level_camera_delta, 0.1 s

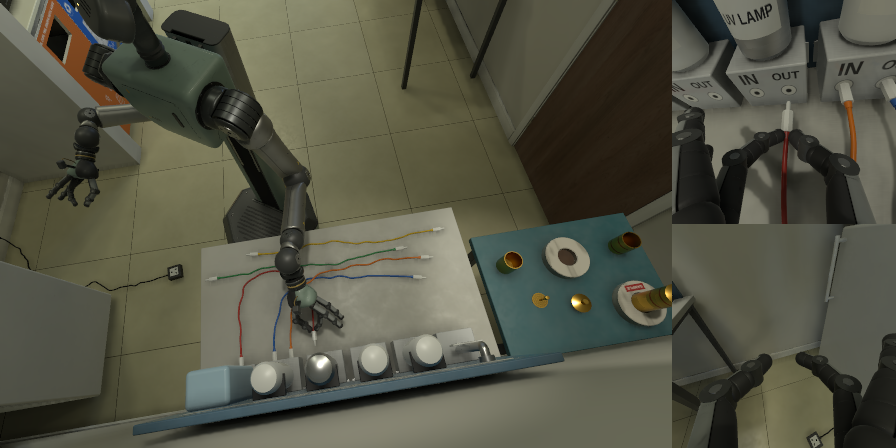R -963 1016 544, -9 35 -93, -100 1 10, 26, tips 0 -23 145, 23 102 129, 0 21 147, -23 103 129. L -127 1086 119, 27 62 -73, -96 24 -15, 3, tips 0 14 145, 23 -91 139, 0 -6 146, -23 -89 139. Base. Camera 1138, -5 92 40, 100 5 0

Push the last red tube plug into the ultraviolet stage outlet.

R500500500500500500501t500500500i500500500m500500500r500500500 L500500499500500500497t500493497i500503502m500509496r500506503 B500500500
